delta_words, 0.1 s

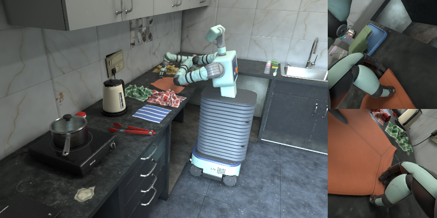R 10 763 2214, 0 100 -1, -53 -1 -85, 37, tips 13 15 105, 18 64 105, 4 64 105. L 277 764 2177, 0 100 -1, -42 -1 -91, 36, tips 12 -15 105, 18 -64 106, 4 -64 105. Base. Camera 1597, 1 45 89, 100 -2 0

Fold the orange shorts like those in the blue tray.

R left 1 down 3 near 1 tipaway 0 close 11t501510498i500493499m500497500 L left 1 down 3 near 1 tipaway 0 close 10t501491498i500507499m500504499 B500500500
